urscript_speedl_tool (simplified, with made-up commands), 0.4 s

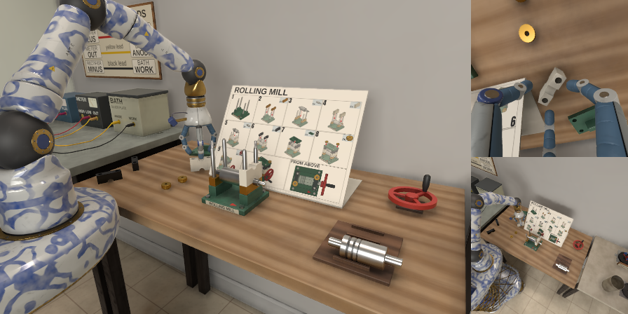R -129 315 957, 0 100 0, -18 0 98, 62, tips 0 -39 146, 34 20 147, -34 20 147. Base. Camera 383, -1 33 94, 100 4 0

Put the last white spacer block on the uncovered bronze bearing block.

speedl(in_tool([0.000, 0.004, 0.006, 0.00, 0.00, 0.00]), a=5)
rq_move(143)
set_thumb([0.000, 0.000, 0.000])
set_index([0.000, 0.000, 0.000])
set_middle([0.000, 0.000, 0.000])
set_base([0.000, 0.000, 0.000])
